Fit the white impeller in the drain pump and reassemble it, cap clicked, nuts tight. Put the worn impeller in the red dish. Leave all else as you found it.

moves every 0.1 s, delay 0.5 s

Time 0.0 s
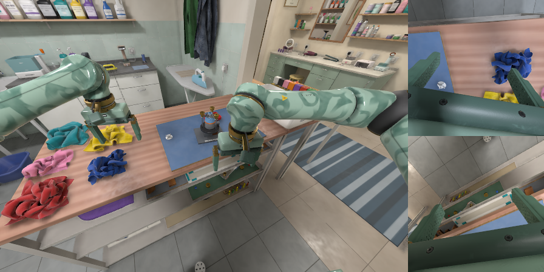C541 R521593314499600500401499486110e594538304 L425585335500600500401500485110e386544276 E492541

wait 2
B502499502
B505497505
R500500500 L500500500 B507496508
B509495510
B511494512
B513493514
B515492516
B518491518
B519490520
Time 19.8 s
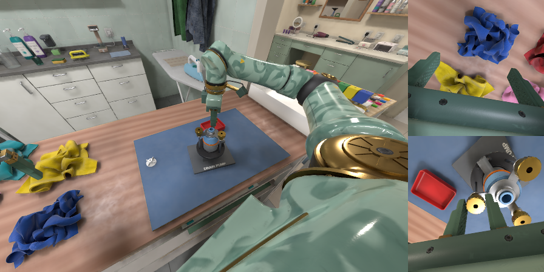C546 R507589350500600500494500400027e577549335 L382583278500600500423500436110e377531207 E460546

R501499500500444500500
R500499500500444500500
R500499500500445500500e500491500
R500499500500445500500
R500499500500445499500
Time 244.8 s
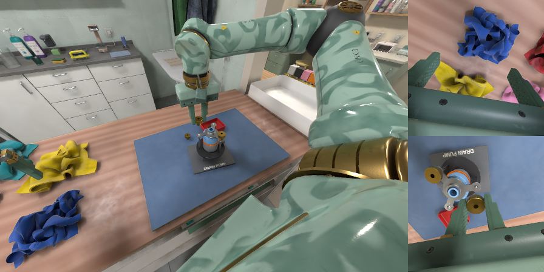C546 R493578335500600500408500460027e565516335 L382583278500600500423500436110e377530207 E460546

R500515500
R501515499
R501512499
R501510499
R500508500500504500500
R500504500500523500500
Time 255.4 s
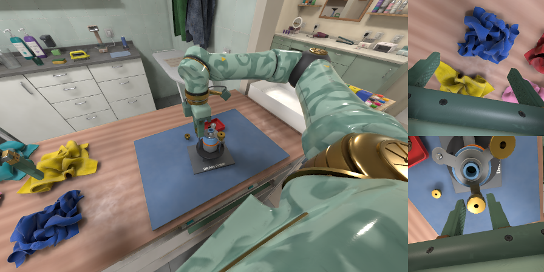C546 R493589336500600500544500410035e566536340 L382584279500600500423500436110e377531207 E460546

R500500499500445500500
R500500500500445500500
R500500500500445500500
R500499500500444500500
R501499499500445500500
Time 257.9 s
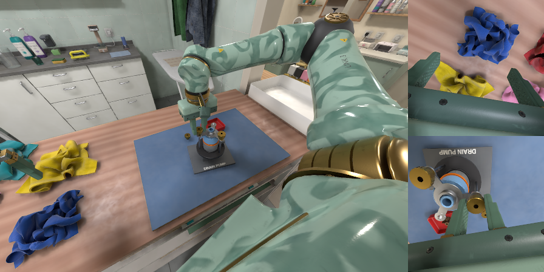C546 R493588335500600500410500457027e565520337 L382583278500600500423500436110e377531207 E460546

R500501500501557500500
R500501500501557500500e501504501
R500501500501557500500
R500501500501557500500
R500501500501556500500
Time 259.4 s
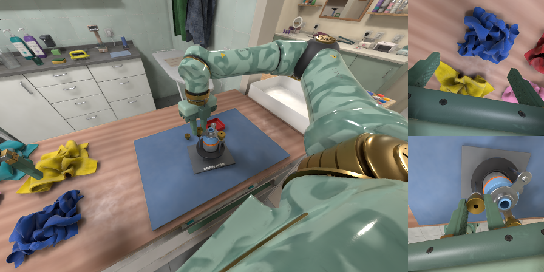C546 R493588335499600499588501548027e566530339 L382583278500600500423500436110e377531207 E460546

R500500500500555500500
R500500500500555500500e499504501
R500500500500555500500
R500500500500555500500
R500500500500552500500
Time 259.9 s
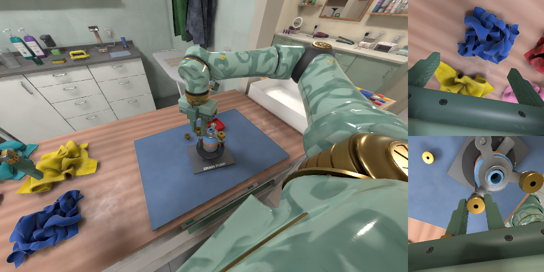C546 R493589336499600500586500448027e566533339 L382583278500600500423500436110e377531207 E460546

R500500500500533500500
hold
hold
hold
R500499500500500500510
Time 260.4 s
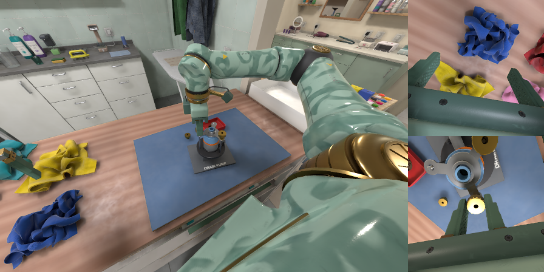C546 R493587335500600500500500400027e566535339 L382581278500600500423500436110e377530206 E460546

R500499500500496500508
R500499499500477500500
R500499499500456500500
R501499499500446500500
R501500500500445500500
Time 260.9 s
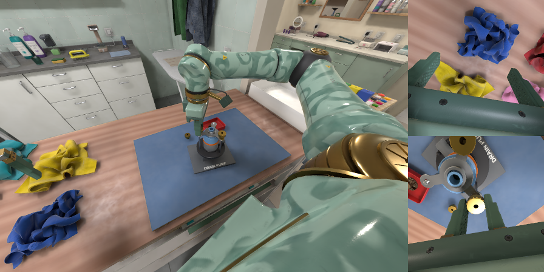C546 R493587335500600500481500402029e566536339 L382582278500600500423500436110e377530207 E460546

R500500500500445499500
R500500499500445499500
R500499499500445500500e501492499
R501500500500445500500
R501499500500445500500
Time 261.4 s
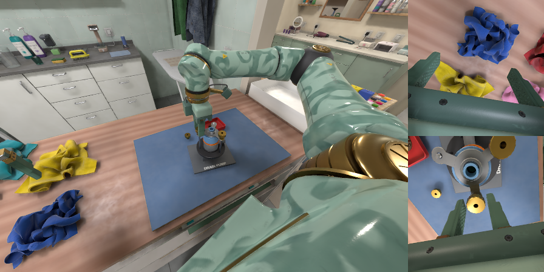C546 R493587335500600500544500410035e566534339 L382582278500600500423500436110e377530207 E460546

R500499499499445500500
R500500499500445500500
R500500500500444500500e500492499 Le500500500
R500499500500444500500
R500499500500445500500
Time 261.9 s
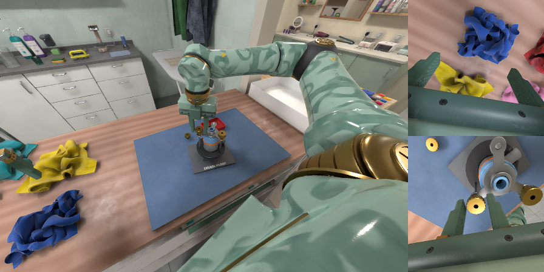C546 R493587335500600500600500492035e566531339 L382582278500600500423500436110e377530207 E460546

R501500499500445500500
R500500500500445500500
R501500500499445500500
R501499500499445500500
R500499499500444500500e499491498
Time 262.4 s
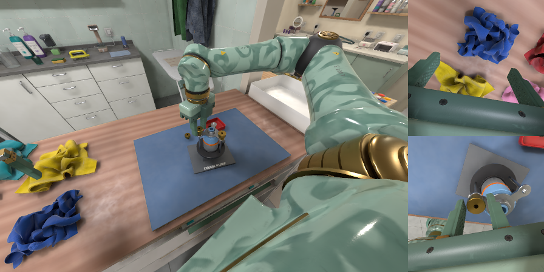C546 R493587335500600500557500582035e566528338 L382582278500600500423500436110e377530207 E460546

R500500499500444500500
R500499499500445500500
R500499500500445500500
R501500500500445500500
R501500500500445500500
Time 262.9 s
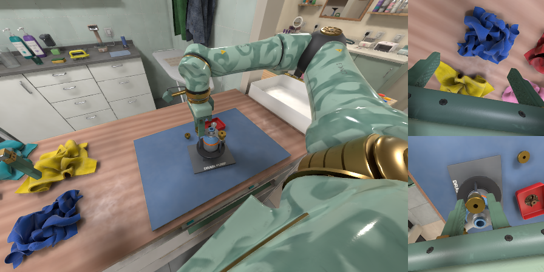C546 R493587335500600500459500591035e566526338 L382582278500600500423500436110e377530206 E460546

R500499499500445500500
R500499499500449499465
R500500500500468499500
R500501500500492500500
R500501500500521500500e499499500
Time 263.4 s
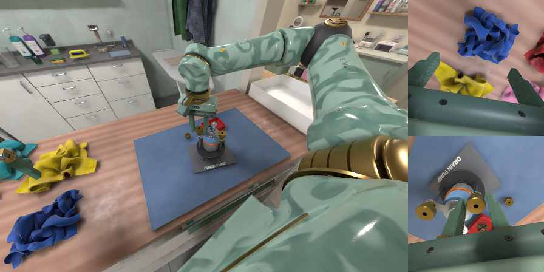C546 R493587335500600500401500510035e565522337 L382581278500600500423500436110e377530206 E460546

R500501500500544500500
R500501500500554500500
R500501500500556500500
R500501500500557500500
R501501500500557500500
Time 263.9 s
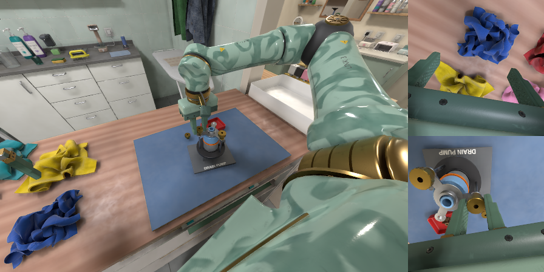C546 R493587335500600500409500458027e565521337 L382581278500600500423500436110e377530207 E460546

R501501500500556500500e501502500
R501501500501556500500
R501501500501557500500
R501501500501556500500
R501501500501556500500
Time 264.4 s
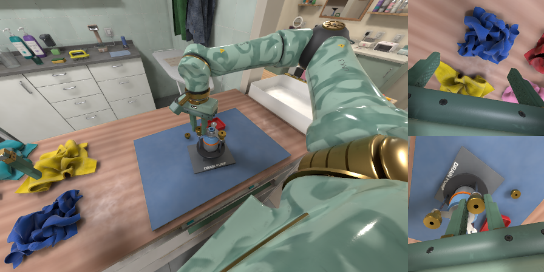C546 R493587335500600500415500553027e565523338 L382582278500600500423500436110e377530207 E460546

R501501500501557500500
R501501500501557500500
R501501500501557500500
R501501500501557500500
R501501499501557499500e499503501
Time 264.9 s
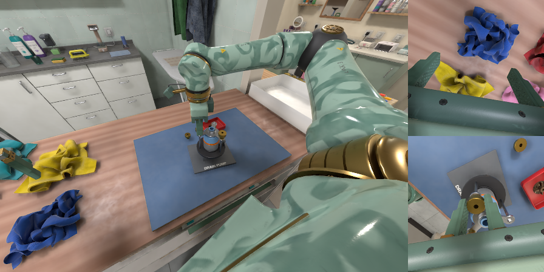C546 R493587335500600500502500600027e566525338 L382581278500600500423500436110e377530206 E460546

R501501499501556499500
R501501499501556499500
R501501499500556499500
R500501499500556500500
R500500499500556500500e499505501
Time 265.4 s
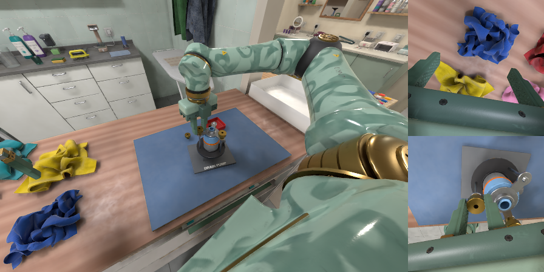C546 R493587335499600500588501548027e566529338 L382581278500600500423500436110e377530206 E460546

R500500499500556500500
R500500499500556500500
R500500500500556500500
R500500500500556500500
R500500500500552500500e499503500
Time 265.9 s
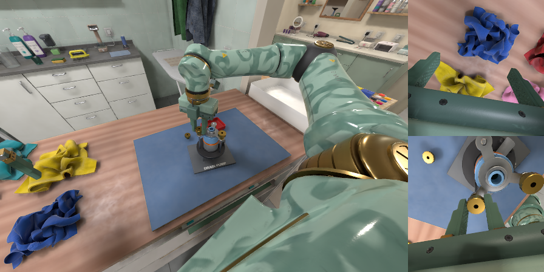C546 R493587335500600500586500449027e566532339 L382581278500600500423500436110e377530206 E460546

R500500500500532500500
hold
R500500500500502500500
hold
hold
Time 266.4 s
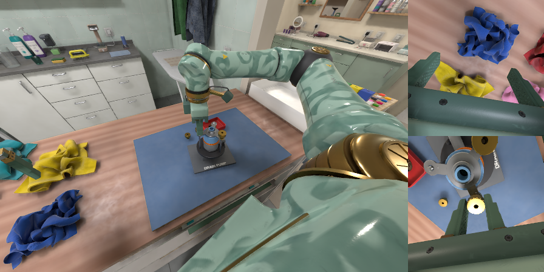C546 R493587335500600500500500400027e566535339 L382581278500600500423500436110e377530206 E460546

R500500500500500500510
R500499500500496500508
R500499499500477500500
R500499499500456500500
R500499499500447500500
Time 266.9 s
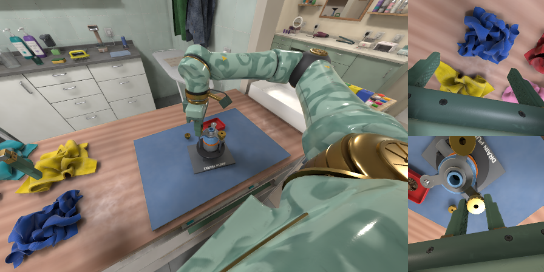C546 R493588335500600500481500402027e566536340 L382582278500600500423500436110e377530207 E460546

R500499500500445500500
R501500500500444500500
R501500500500444500500
R501500499500444500500
R500499499500445500500e500490499
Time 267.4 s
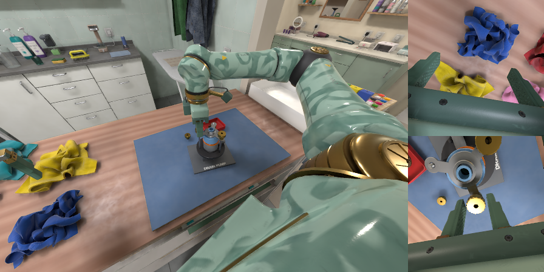C546 R493588335500600500524500403035e566535339 L382582278500600500423500436110e377530207 E460546

R500499500500445500500
R500499500500444500500
R500500499500445500500
R500500499500445500500
R500500500500444500500
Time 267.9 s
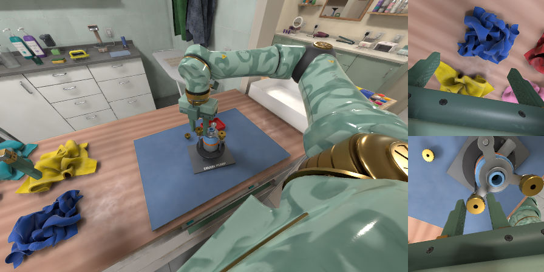C546 R493588335500600500596500472035e566533339 L382582278500600500423500436110e377530207 E460546

R501499500500445500500
R501499500500445500500
R501500499500445500500e499492498
R500499499500445500500
R500499500500445500500
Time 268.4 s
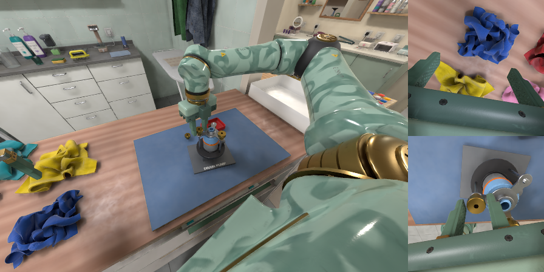C546 R493588335500600500573500569035e566529339 L382582278500600500423500436110e377530207 E460546

R500499500500444500500
R501500500500444500500
R500500500500445499500
R500500499500445499500
R500499499499445500500
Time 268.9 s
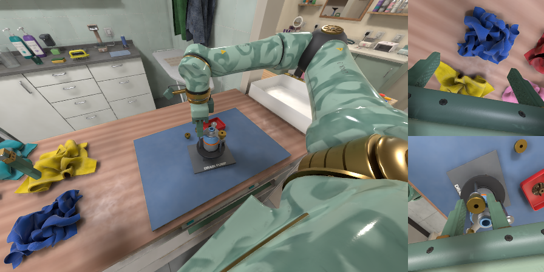C546 R493587335500600500479500598035e566525338 L382581278500600500423500436110e377530206 E460546

R501499500499448500465e499492498
R501500500500468500500
R500501499500493500500
R501501499500521500500
R501501499500544500500
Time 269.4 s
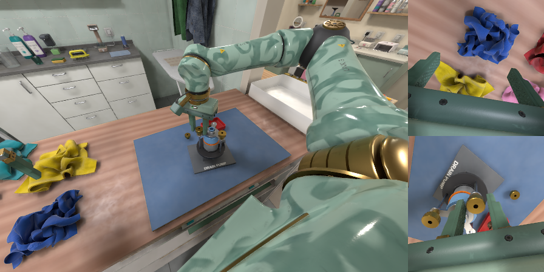C546 R493587335500600500405500531035e565523337 L382581278500600500423500436110e377530206 E460546

R500501499500554500500
R500501499500557500500
R500501499500557500500
R500501499501557500500
R500501499501557500500
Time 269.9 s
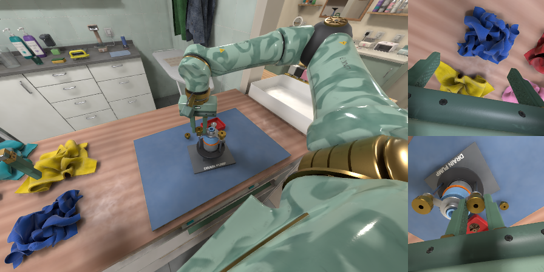C546 R493587335500600500401500514027e565522337 L382582278500600500423500436110e377530206 E460546

R500501500500557500500e500504501
R500501500500557500500
R500501500501556500500
R500501500501556500500
R500501500501556500500
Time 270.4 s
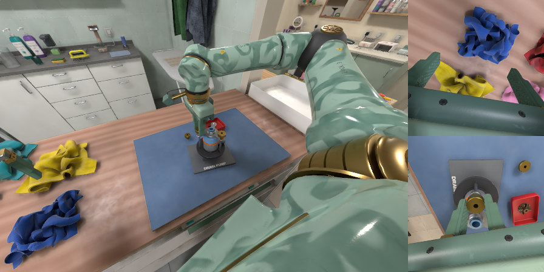C546 R493588335500600500461500592027e565525338 L382582278500600500423500436110e377530206 E460546

R500501500501556500500e500504501
R500501500501556500500
R500501500501556500500
R500500501501556500500
R500500501501556499500
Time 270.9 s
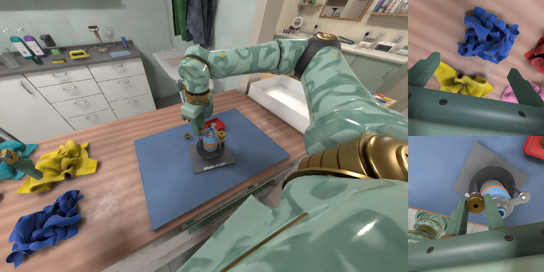C546 R493588335500600499560501580027e566529339 L382583278500600500423500436110e377531207 E460546

R500500501501556499500e499503501
R501500501501557500500
R501500500501557499500
R501500500500556499500
R501500500500555500500
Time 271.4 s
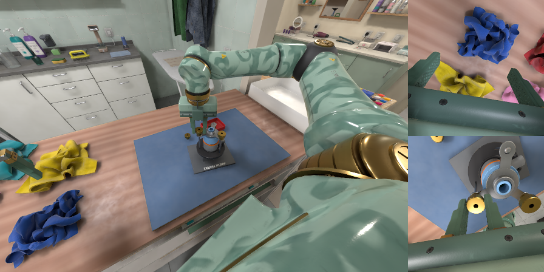C546 R493588335499600500599500489027e566532339 L382582278500600500423500436110e377531207 E460546

R501500500500555500500
R501500500500551500510e500505501
R501500500500532500508
R501499500500508500500
R500498500500479500500
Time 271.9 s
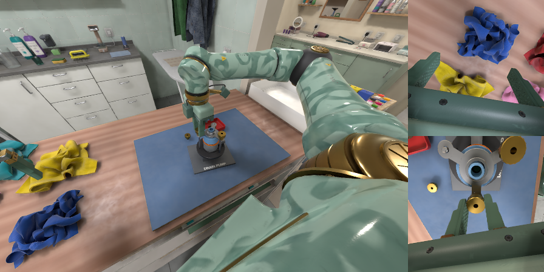C546 R493588335500600500539500408026e566535339 L382583278500600500423500436110e377531207 E460546

R500499499500456500500
R500500499500446500500
R500500499500445500500e501492499
R501499500500445500500
R501499500500445500500
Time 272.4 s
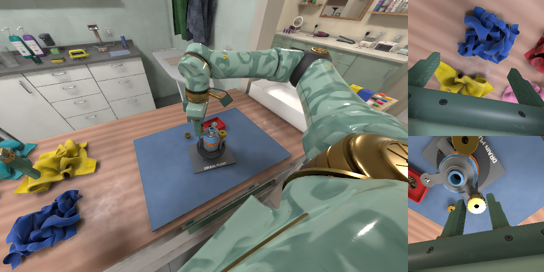C546 R493587335500600500487500401034e566536339 L382581278500600500423500436110e377530206 E460546

R500500499500445500500
R500500500500445500500
R500500500500445500500e499491499
R500499499500444500500
R500499499500444500500
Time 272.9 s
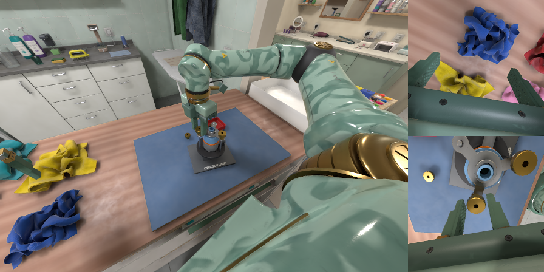C546 R493587335500600500576500435034e566533339 L382581278500600500423500436110e377530206 E460546

R501500500500445500500
R501500500500445500500
R500499499500444500500
R500499499500444500500
R500499500500445500500
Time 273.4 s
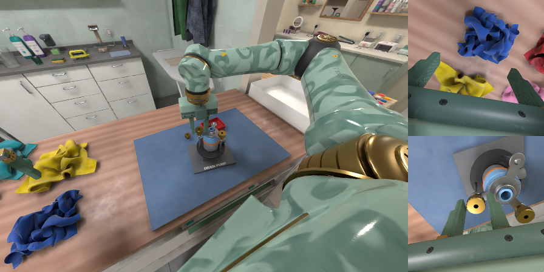C546 R493587335500600500594500533034e566529339 L382581278500600500423500436110e377530207 E460546

R501500500500445499500e499493499
R501500500500445500500
R500499499499445500500
R500500499499444500500
R500500500500444500500
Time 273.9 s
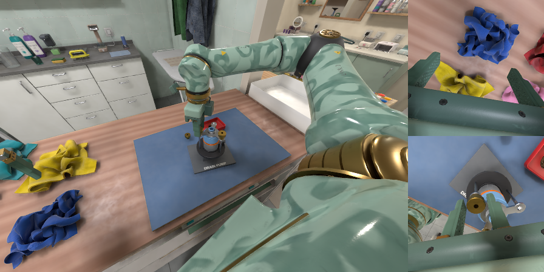C546 R493587335500600500519500598034e566527338 L382582278500600500423500436110e377530206 E460546

R500499500500445500500e499491498
R501499499500446500500
R500499500500448500500
R500500500500467500500
hold
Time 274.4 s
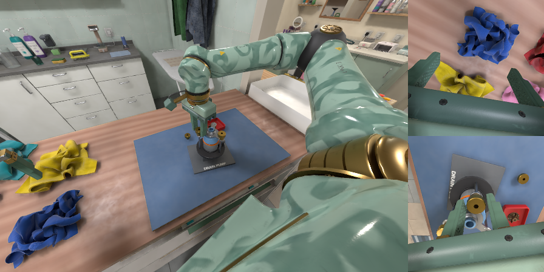C546 R493588335500600500425500566034e565525338 L382582278500600500423500436110e377531207 E460546

hold
R501499500500500500500
hold
hold
R500500499500500500466
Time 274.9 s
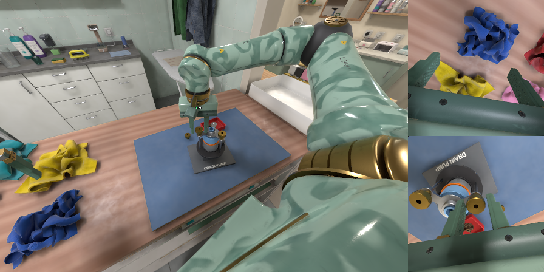C546 R493588335500600500400500492034e565522337 L382582278500600500423500436110e377530206 E460546

R500501499500504500500
R500501499500523500500
R501500499500542500500
R501500499500552500500
R500500499500554500500
R500500499500553500500
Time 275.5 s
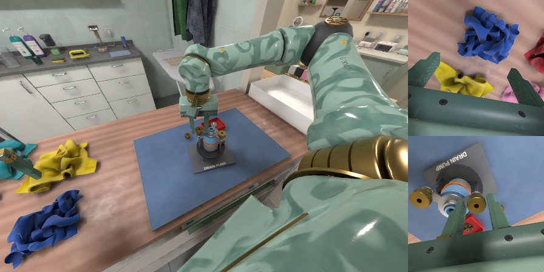C546 R493588335500600500400500492027e565522337 L382582278500600500423500436110e377530206 E460546

R500500499500553500500e499503501
R500500500500553500500
R500500500500553500500
R500500500500554500500
R500500500500554500500
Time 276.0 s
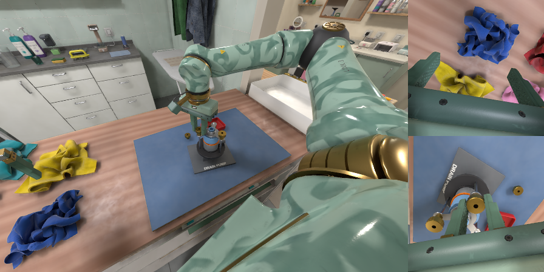C546 R493588335500600500420500560027e566524338 L382582278500600500423500436110e377530206 E460546

R500500500501554500500e499503500
R500500500501553500500
R500500500501553500500
R500500500501553500500
R500500500501553500500
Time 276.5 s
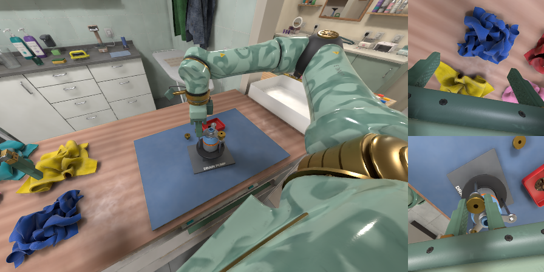C546 R493589335500600500507500600027e566528338 L382583278500600500423500436110e377531207 E460546

R500500500500554500500e499504501
R500500500500554500500
R500500500500554499500
R500500500500554500500
R500500500500553500500
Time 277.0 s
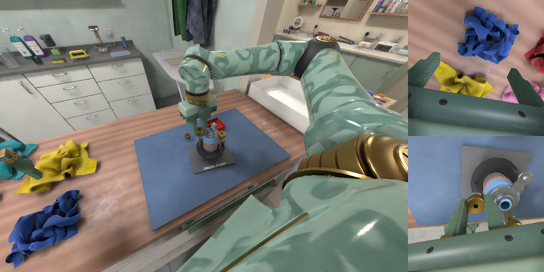C546 R493588335500600500587501548027e566530339 L382582278500600500423500436110e377531207 E460546

R501500500500553499500e499504501
R501500500500554499500
R501500500500554500500
R501500500500551500500
R501500500500533500500
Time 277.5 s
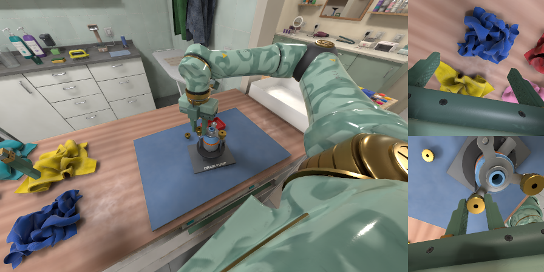C546 R493587335499600500588500452027e566532339 L382581278500600500423500436110e377530206 E460546

hold
hold
R500500500500502500500
R500500500500502500510
hold
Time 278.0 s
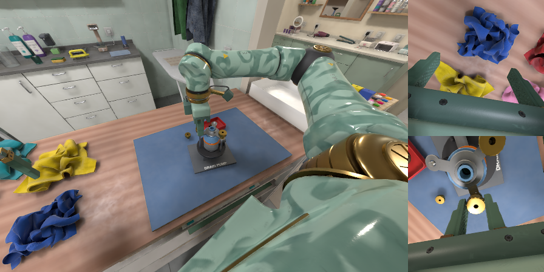C546 R494587335500600500510500401027e566535339 L382580278500600500423500436110e377530206 E460546

hold
hold
R500498499
R500491499
R500482500500498500500
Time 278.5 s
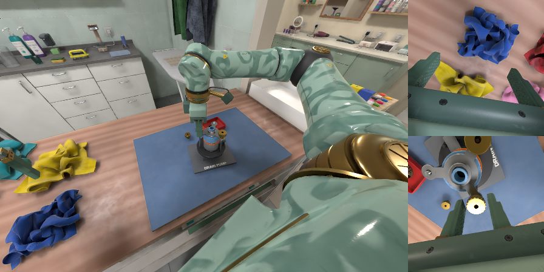C546 R494587335500600500500500400036e566535339 L382580278500600500423500436110e377530206 E460546

R497475505500486500500
R494473512500471500500
R488478523500461500500
R483485531500455499500
R481498535500452499500
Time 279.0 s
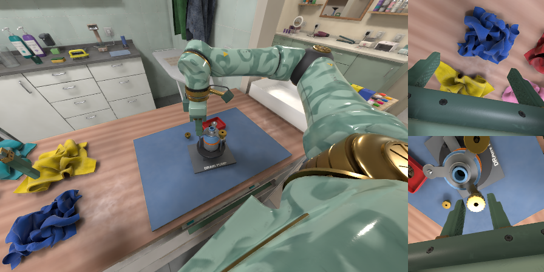C546 R493584335500600500499500400036e566535339 L382581278500600500423500436110e377530206 E460546

R481510534500452500500
R484522530501452501500
R487531525501452501500
R490537519500452500500
R492540515500452500500
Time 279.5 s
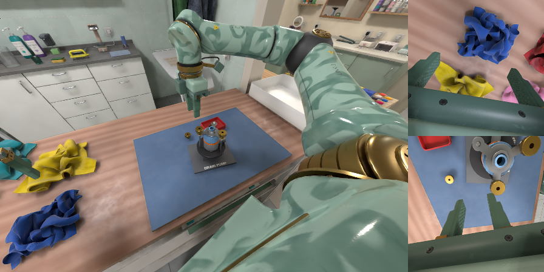C546 R487573346500600499559499419036e560527339 L382580278500600500423500436110e377530206 E460546

R494542511501452501500
R496544508501452501500
R498544504500453501500
R499542502500455500500
R499534501500463500500
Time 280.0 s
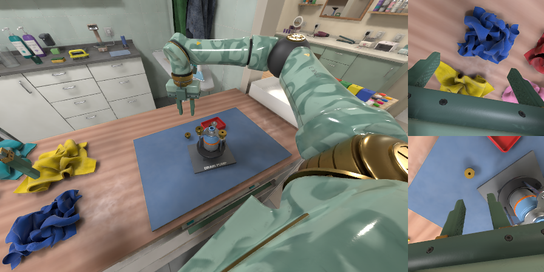C546 R480588360501600499600499496036e550529341 L382580278500600500423500436110e377530206 E460546

R500525500500472501500
R500513499500485501500
R501505499501495500500
hold
hold
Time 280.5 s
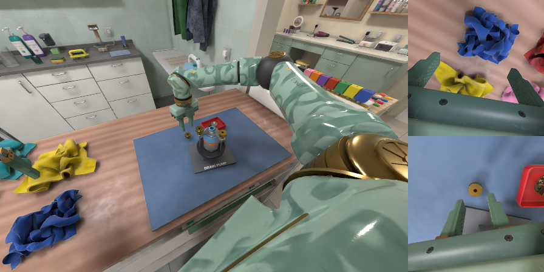C546 R478611363501600500568500573036e546538342 L382580278500600500423500436110e377530206 E460546

R501507500e498501498
R501516500e496505498
R500517499
R500514499
R499505500
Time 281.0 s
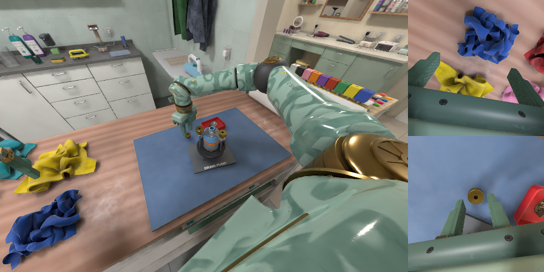C546 R478616363500600500553500585036e545541342 L382581278500600500423500436110e377530206 E460546

hold
R501499499
R501499500500500500464
hold
hold
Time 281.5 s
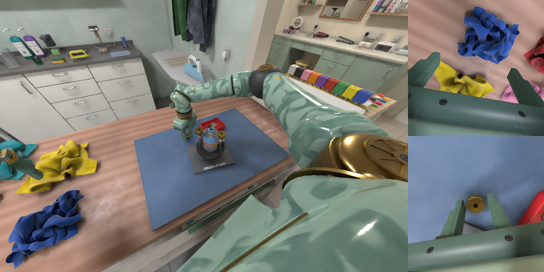C546 R477625364500600500553500585036e543546342 L382583278500600500423500436110e377531207 E460546

R500500499
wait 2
R500488499499489500500
R501474499499477500500
R502461500500467500500
R503454499500459500500
R504450498500455500500
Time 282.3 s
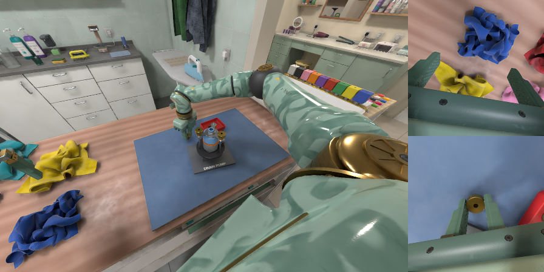C546 R477625364500600500553500585026e543546342 L382582278500600500423500436110e377531207 E460546

R506450497499453500500
R508450495499453499500
R512451495500453499500
R517454492500453500500
R522457490499453500500
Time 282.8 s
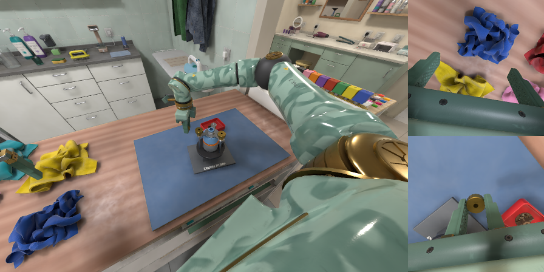C546 R478610364500600500509500600026e545537342 L382582278500600500423500436110e377531207 E460546

R529467487499454499500
R535479484499456499500
R539495482499456499500
R539507482499457500500
R532513485500465500500
